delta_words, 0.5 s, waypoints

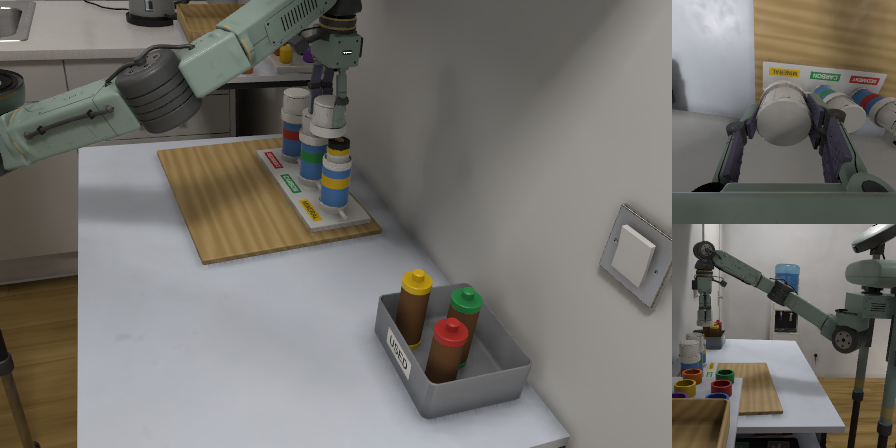R 21 416 1049, -1 100 1, -48 -1 88, 56. Base. Camera 652, 4 53 85, 100 -8 0

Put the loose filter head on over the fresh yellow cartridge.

R right 24 down 11 away 13 cw 1 tipright 1 close 8 B500500500
